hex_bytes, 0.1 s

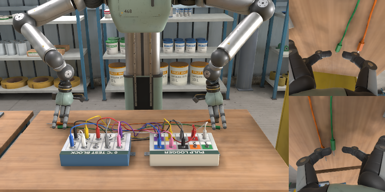R -387 623 1227, -11 99 -9, 3 -9 -100, 24, tips 0 -22 128, 23 103 129, 0 20 131, -23 102 130. L 317 628 1208, 12 99 -10, 5 9 99, 25, tips 0 22 129, 23 -103 129, 0 -20 131, -23 -103 129. Base. Camera 671, -1 38 92, 100 2 0

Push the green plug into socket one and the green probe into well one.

804802813800800800CE280080080080080080080080080080080080080180380F800800800CDE800800800800800800800800800800800800800800800
